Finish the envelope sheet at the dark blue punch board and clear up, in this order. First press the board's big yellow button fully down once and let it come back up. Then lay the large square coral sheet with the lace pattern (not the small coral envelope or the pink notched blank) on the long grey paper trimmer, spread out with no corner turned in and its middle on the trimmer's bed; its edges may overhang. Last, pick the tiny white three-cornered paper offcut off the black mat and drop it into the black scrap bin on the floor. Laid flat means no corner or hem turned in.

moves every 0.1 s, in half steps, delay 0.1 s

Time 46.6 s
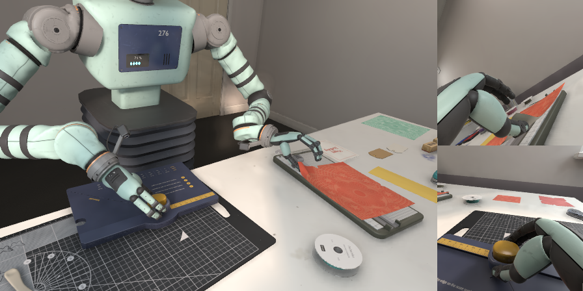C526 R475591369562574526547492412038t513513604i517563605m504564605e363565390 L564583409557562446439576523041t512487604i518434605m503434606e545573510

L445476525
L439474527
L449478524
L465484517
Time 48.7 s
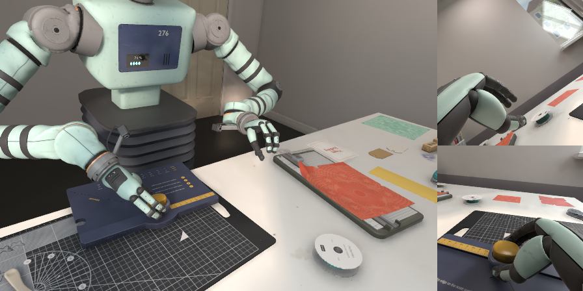C526 R475591369562574526547492412038t513513604i517563605m504564605e363565390 L532573399516558420468579552025t513479605i518441606m503441605e556561509

L471490467499536496500
L468490464501536498500
L465492460505534496500
L461496455510528493500
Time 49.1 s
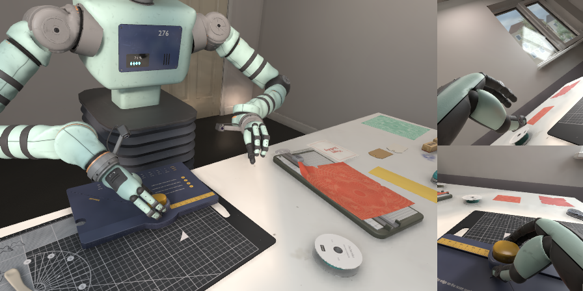C526 R475591369562574526547492412038t513513604i517563605m504564605e363565390 L526571392498558419483580558026t513479605i518441606m503441605e559557505

L455498449516524491500
L450502444523522487500
L444506440529518485500
L442508438531516484500
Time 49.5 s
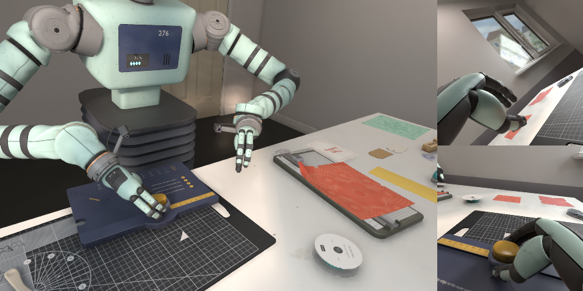C526 R475591369562574526547492412038t513513604i517563605m504564605e363565390 L516572380488568427501573568026t513479605i518441606m503441605e562547488

L442508438531514484500e481402376
L440508439531516484500e461372365
L438508439531516484500e421326350
L442508440530514482500e369308352
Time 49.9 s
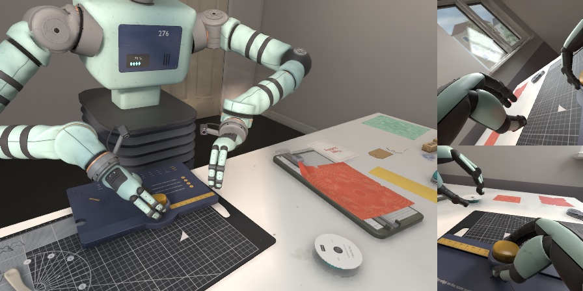C526 R475591369562574526547492412038t513513604i517563605m504564605e363565390 L503576367489583446517555582026t513480605i518441606m503441605e558526461

L453506441528512481500e336342380
L462510449524510484500e350412420
R499498502 L469516461519508488500e387470451
L478524477512506492500e432508470
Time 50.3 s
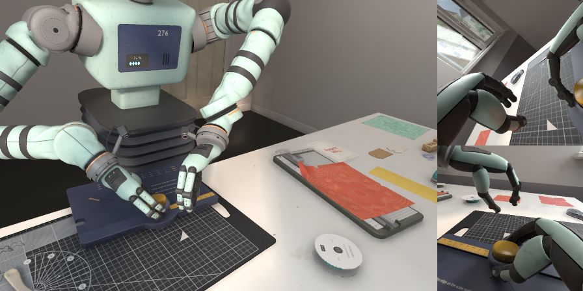C526 R474591369562574526547492412038t513513604i517564605m504564605e363565391 L492580354495593465531535588026t513480605i518441606m503441605e529495436

L488526489507504496500e466522483
L495524497e484524490
L499514502e496520495
L499506504e499512498
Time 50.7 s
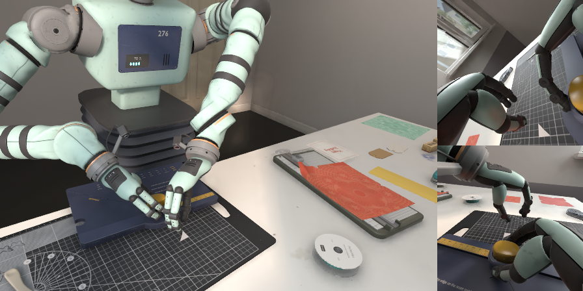C526 R474591369562574526547492412038t512513604i517564605m504564606e363565390 L489586351497596471535528589026t513480605i518441606m503441605e519498431

Le499508498
hold
L501496502
L501498502
L502504501
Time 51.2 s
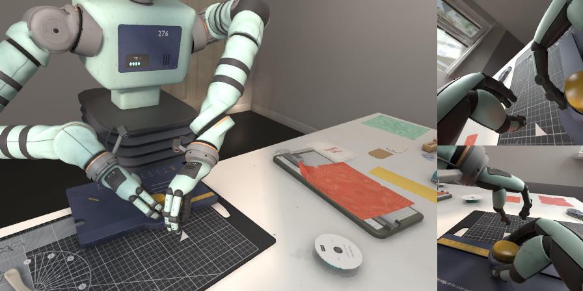C526 R474591369562574526547492412038t512513604i517564605m504564606e363565391 L488587351498596471535528589026t513480605i518441606m503441605e518498431

L504514499
L504522499
L504526499
L504522499
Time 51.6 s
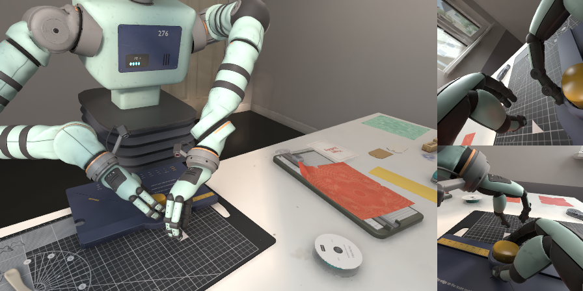C526 R474591369562574526547492412038t512513604i517564605m504564606e363565390 L489590350498596471535528589026t513480605i518441606m503441605e519502431

L502514501
L505504503
L510498505
L523498514
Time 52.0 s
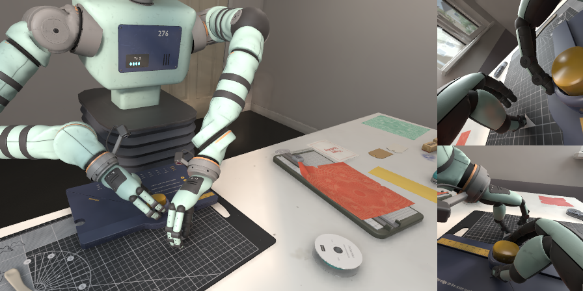C526 R474591369562574526547492412038t512513604i517564605m504564606e363565390 L490594350498596471535528589026t513479605i518441606m503441605e520506431

L537498520
L549498523t499501500e550506520
L553498524e553508524
L553498524e552508526
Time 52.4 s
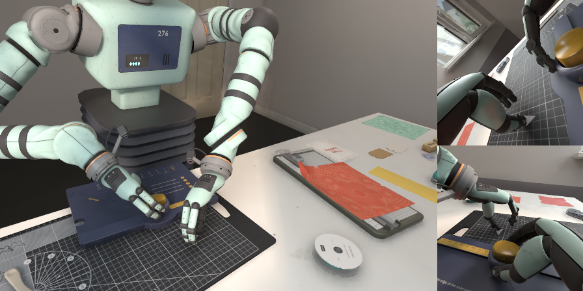C526 R474591369562574526547492412038t512513604i517564605m504564606e363565390 L497594353498596471535528589025t513479605i518441606m503441605e527506433

L553496524e550508527
L554496526e549510529
L552498526e547512532
L551498524t500501500e545514530
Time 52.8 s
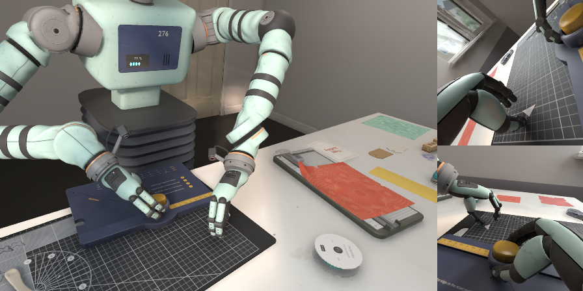C526 R474591369562574526547492412038t512513604i517564605m504564606e363564391 L511594359498596471535528589026t512480605i518441606m503441605e540507441

Rt501525493i500484496m500493498 L549498523e543516533
Rt501527493i500482496m500492498 L542500523e536516531
L536502523t500501500e532516530
L531502526e529512527
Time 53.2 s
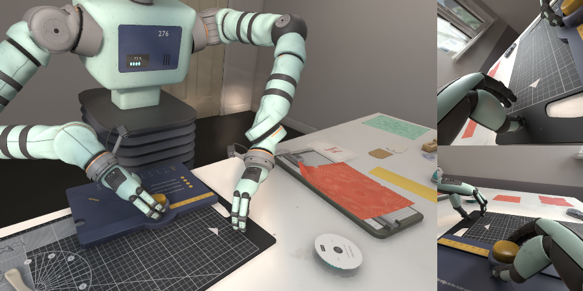C526 R474591369562574526547492412038t512513604i518564605m504564605e363564391 L521594363498596471535528589025t513479604i518441606m503441605e549509448

L528502531e527508527
L523502541e528502531
L516500552502502499500t499504501e529496533
L506498563504504499500t500501500
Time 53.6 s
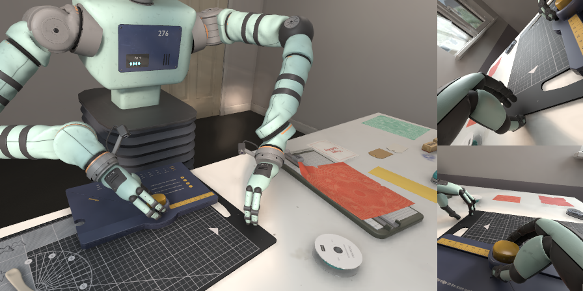C526 R474591369562574526547493412038t512513604i518564605m504564605e363564391 L526595369498596471535528589025t513479604i518441606m503441605e553508452

L501498571504506499500
L497498574503508497500
L496498576504506499500t500502500
L500498575504506499500t500501500
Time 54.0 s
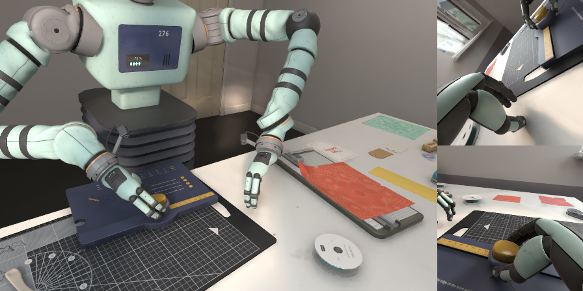C526 R474591369562574526547493412038t512513604i518564605m504564605e363565390 L527595386498596474540525588026t513480604i518441606m503441605e560502462

L504498574
L506500575502504499500
L509500577
L509498577502504501500e527502561
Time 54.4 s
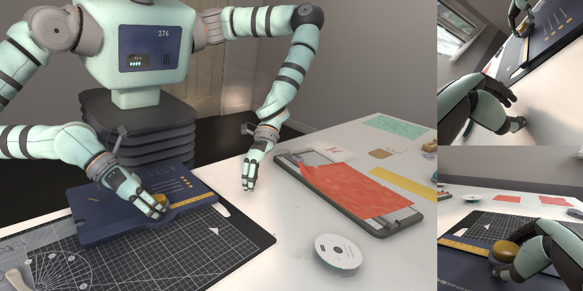C526 R474591369562574526547493412038t512513604i518564605m504564605e363565390 L527595401498597475542524588026t513480604i518441606m503441605e563500469

L508498575e525500563
L510498574502504499500e521498563
L508498575504504499500e517500564
L508500575e516510573
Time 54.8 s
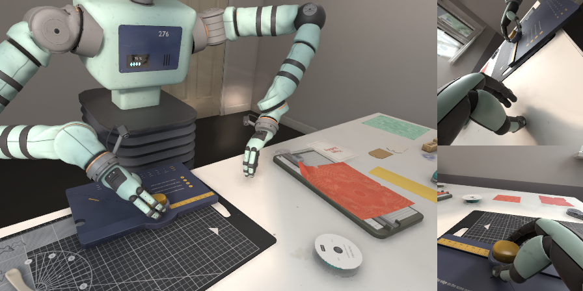C526 R475591369562574526547493412038t512513604i518564605m504564605e363565390 L530595419498597476545522587026t512480604i518441606m503441605e569499486

L507500571502502499500e513514578
Rt502524494i500484496m500493498 L506498563
Rt501519496i500487497m500494499 L506498553502502499500
L503500543e503508551
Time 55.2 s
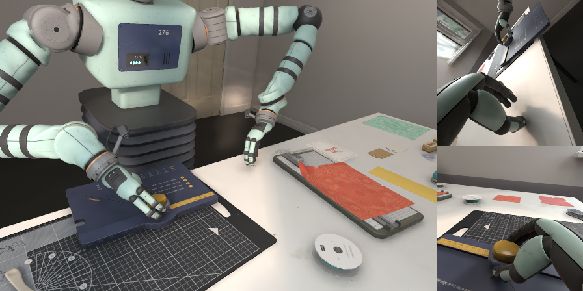C526 R475591369562574526547493412038t512513604i518564605m504565605e363564391 L532595432498597477546521586026t512480604i518441606m503441605e571500498

L502498535
Rt501521496 L503498530
Rt502524494i499485496m500493498 L502498527t501501501
Rt502522495i499486497m500494499 L501498523
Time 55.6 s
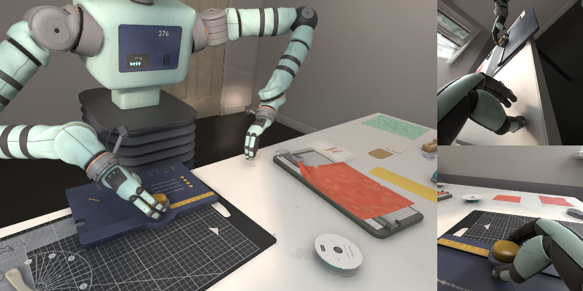C526 R475591369562574526547493412039t512513604i518564605m504565605e363565390 L533595441498598478546520586025t512479604i518441606m503441605e571501510

Rt501520496i499487498 L501498516
hold
Lt500502500
Lt500503500
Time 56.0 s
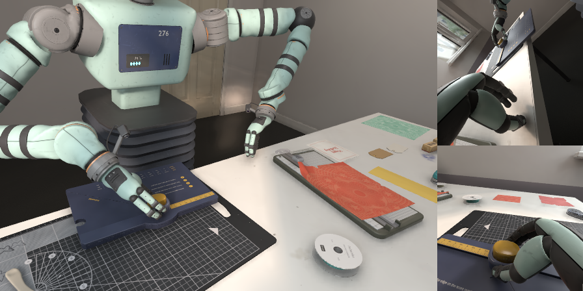C526 R475591369562574526547493412039t512513604i517564605m504565606e363565390 L533595444498598478546521586025t513479605i518441606m503441605e571501513

hold
L498496501
L497490497
L495480489
L489466472t500499500
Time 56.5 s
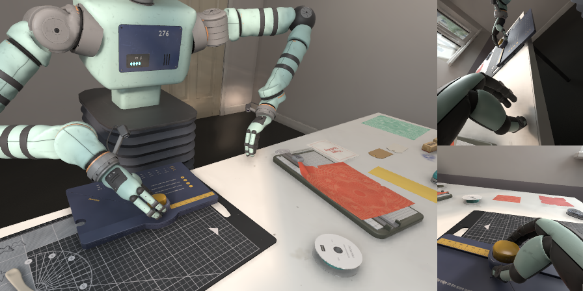C526 R475591369562574526547492412039t512513604i517564606m504565606e363565390 L533594443498598478546520586027t513481604i518441606m503441605e571500512

L483458451t500499500
L475462426
L467472405
L463478392
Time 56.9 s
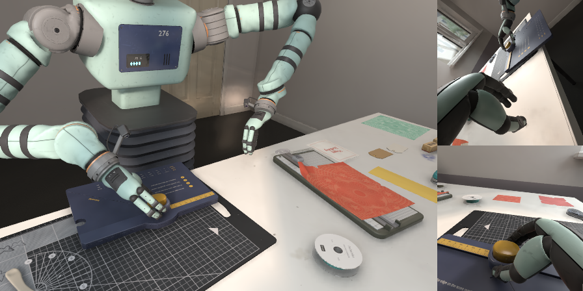C526 R475591369562574526547492412039t512513604i517564606m504565606e363565390 L529587430498598478546520586026t513480604i518441606m503441605e570494500

L461480386
Rt502522495i500485496m499493498 L459484385
Rt502525494i500483496m499492498 L459488385496498501500e457506398
Rt503528493i500482495m500491498 L461494386494496502500e456512411
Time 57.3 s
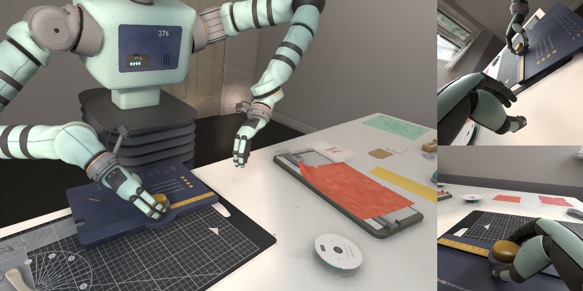C526 R475591369562574526547492412039t512513604i518564605m504565605e363565390 L519584402498598478546521586026t513480604i518441606m503441605e560489468

L463500390494492502500e451518415
L463504392494490502500e440522414
R501498502t502525493i499484496m500493498 L465506391494490502500e436526419
Rt502528492i499482495m499492498 L466508393494492502500e434530428
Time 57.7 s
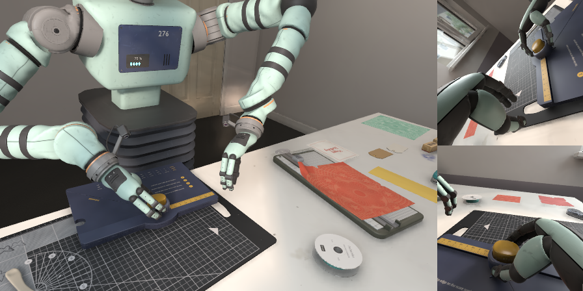C526 R475591369562574526547493412038t513513604i518563605m504564605e363565390 L511585377498597475540524588026t513480604i518441606m503441605e548492450

Rt502521495i499487497m499494499 L467512399494492502500e435538436
Rt502522495i499486497 L473516416494492502500e443542448
Rt502525494i500484496m500493499 L479524437494494502500e455548461
Rt502528492i500482495m500492498 L488528462e472546477
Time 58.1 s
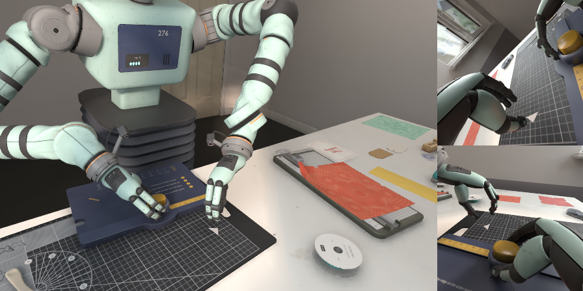C526 R474591369562574526547492412039t513513604i517564605m504565605e363565391 L505588360497596473536526589026t513480604i518441606m503441605e537498440

L497528482498498499500e488542489
L501522496e497532497
Rt502525494i499484497m500493499 L502514501
Rt502527493i499482496m500492499 L501506502
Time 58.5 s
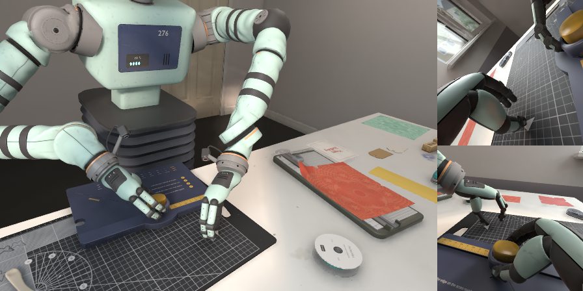C526 R475591369562574526547492412038t513514604i518564605m504565605e363565391 L504594355498596472535527590026t513480604i518441606m503441605e533506436

Rt501520496i499487497m500494499
Rt501519496
hold
Rt502521495i500486497
Rt502524495i500484497m500493499
Rt502528492i500482495m500492498 L503502503
Rt502524494i499484496 L509502508t501502500
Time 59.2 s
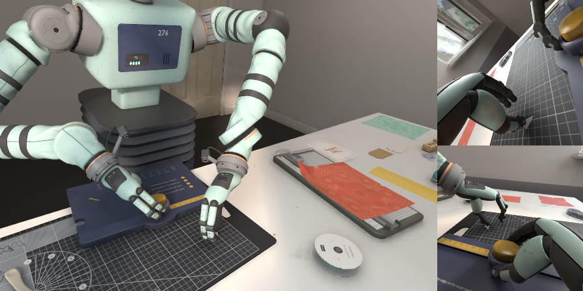C526 R474591369562574526547492412039t513513604i518564605m504565605e363564391 L504594355498596471535527590025t512479604i518441606m503441605e533507436

Rt501521495i499486497m499493499 L519500513
Rm499494499 L531500520t500504501
Rt502524495i500485497m500493499 L541500525t499505501
Rt502526493i500483496 L547500530
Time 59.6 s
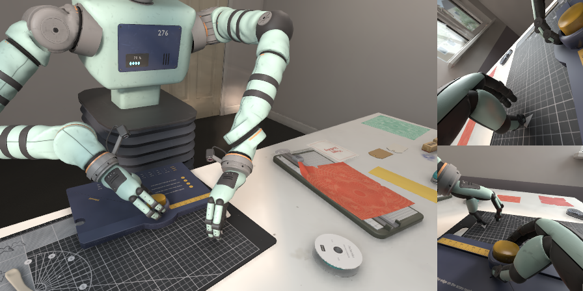C526 R474591369562574526547492412039t513513604i517564605m504564605e363564391 L507595357498596471535527590023t514477604i518441606m503441605e536507438

Rt502528493i500482496m500492499 L547500530t499506501
R501498502m500492498 L544502528
Rt502525494i499484496 L539502526t498507501
Rt502523495i499485497m500493499 L535504525
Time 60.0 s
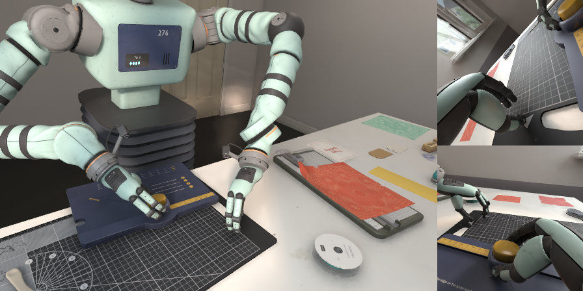C526 R474591369562574526547492412038t513514604i518564605m504565605e363564391 L518594363498596471535528590024t514478604i518441606m503441605e546507446

Rt501519496i499487497m499494499 L533506526t498507501
L531506528t498508501
Rt501521495i500486497 L530506531t497509502
Rt502524494i500484496m500493498 L525506528t497510502
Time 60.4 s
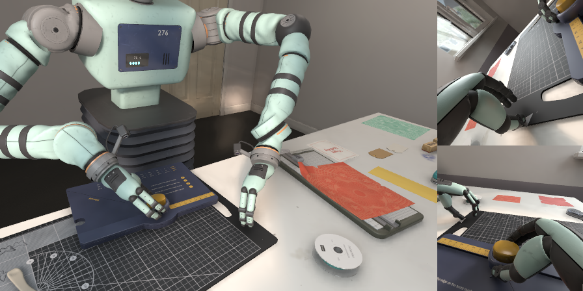C526 R474591369562574526547492412039t513513604i517564605m504565605e363564391 L523595367498596471535528590023t514477604i518441606m503441605e551508450

Rt502526493i500483496m500492498 L517502520t498506501
Rt502527492i499482495 L508502512t499506501
Rt502525494i499484496
Rt502527493i499482496
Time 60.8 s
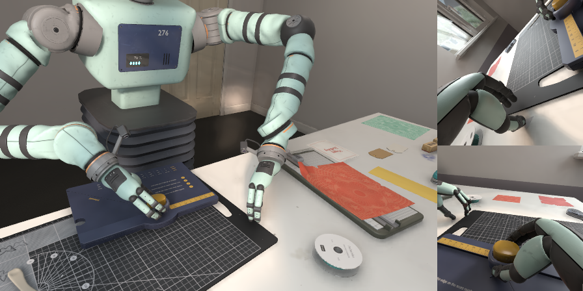C526 R474591369562574526547492412038t513514604i518564605m504565605e363564391 L527595371498596471535527590025t512479605i518441606m503441605e554508453

Lt500507500
L502504508
L501504516
L499502530500502500500t500508501
L498502549502504499500
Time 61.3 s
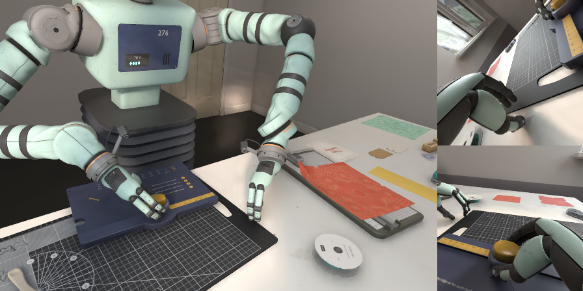C526 R474591369562574526547492412038t513514604i517564605m504565605e363564391 L527595372498596471535527590025t512479604i518441606m503441605e554508454

L499502565t501508501
L499502573502504499500t502508501e526490536
L500504575t502507501
L502504575502504501500
